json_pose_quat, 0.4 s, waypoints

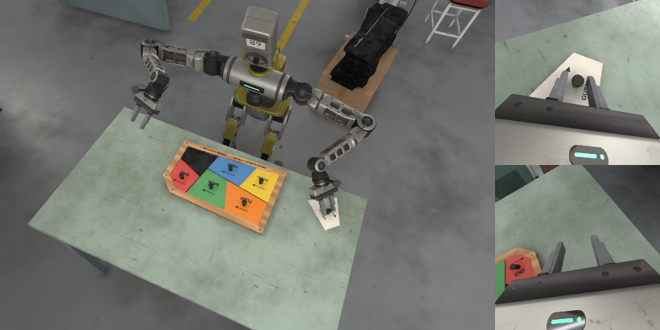R 467 -374 168, 71 -23 -67, -31 -95 0, 50. L 447 505 30, 48 57 -67, 77 -64 0, 35. Base. Camera 1137 324 1293, -51 -15 -85, -38 92 7
{"right": {"position": [0.467, -0.374, 0.168], "rotation": [0.062, 0.903, -0.143, 0.401], "gripper": 0.050}, "left": {"position": [0.447, 0.505, 0.030], "rotation": [0.171, -0.828, -0.387, -0.368], "gripper": 0.035}, "base": [0.000, 0.000, 0.000]}

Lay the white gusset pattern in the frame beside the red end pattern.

{"left": {"position": [0.448, 0.507, 0.029], "rotation": [0.171, -0.829, -0.386, -0.367], "gripper": 0.000}}
